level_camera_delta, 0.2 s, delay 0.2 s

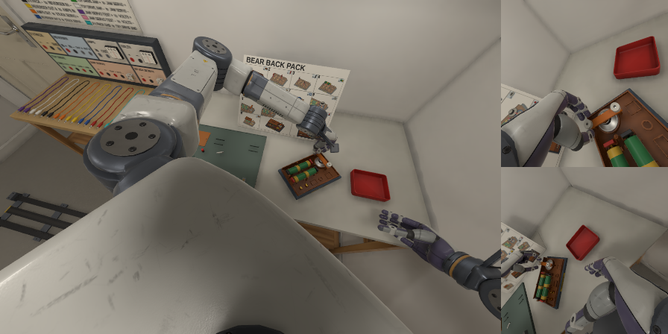R 381 488 101, -74 41 53, 66 60 45, 96, tips 15 -12 123, 21 106 124, 4 106 125, -13 107 122, -28 104 102. L 283 561 397, 0 100 0, -90 0 -43, 24, tips 15 -27 124, 24 -66 125, 7 -67 125, -10 -40 66, -22 -39 59. Base. Head 47 60. Camera 634, 0 87 49, 100 0 0

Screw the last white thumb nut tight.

R500500500t500500500i500500500r500500500l500500500 L501501500500414501501t500500500i500500500m500499500r500500499l500500500 B500500500
